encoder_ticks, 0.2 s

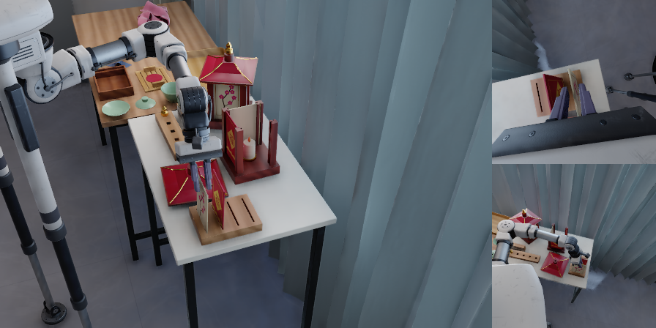R joints 2 92 89 116 87 65 -3, 409 -463 159, -22 -36 -91, -90 43 5, 20. Torso joints 629. Camera -260 -1274 1090, 55 54 -63, 71 -71 1
2074,3093,3062,3369,3034,2791,2010,20,629

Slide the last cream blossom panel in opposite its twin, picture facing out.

2074,3073,3086,3369,3063,2778,2009,20,630
